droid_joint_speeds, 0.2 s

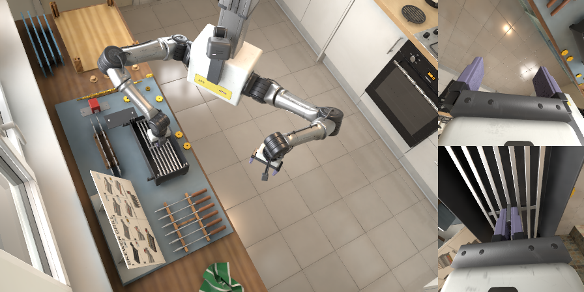R joints 112 26 -119 113 -78 66 24, 456 -87 947, 0 0 -100, -82 58 0, 6. L joints 149 61 -127 102 118 -101 34, 438 395 1197, 0 0 -100, 0 -100 0, 94. Torso joints 271. Base. Camera 1155 329 2454, -48 -9 -87, -45 88 16

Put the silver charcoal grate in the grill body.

[-0.12, -0.08, -0.19, -0.01, -0.18, -0.22, 0.08, 1.00, 0.00, 0.00, 0.00, 0.00, 0.00, -0.01, 0.00, 0.00, -0.003, 0.000, 0.000, 0.00]
